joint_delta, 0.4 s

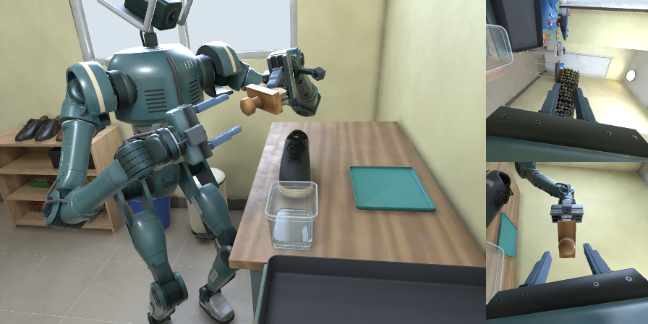R joints 36 29 -19 103 -57 55 -157, 478 -64 298, 11 97 20, -23 -17 96, 62. L joints 54 42 -34 121 -110 48 90, 495 52 322, 55 -82 -17, -2 -21 98, 29. Torso joints 328. Base. Camera 1064 -482 517, -72 55 -42, 63 77 -7

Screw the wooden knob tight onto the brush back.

R493498503499500503494500 L492502499501498493496471 T545 B500500500
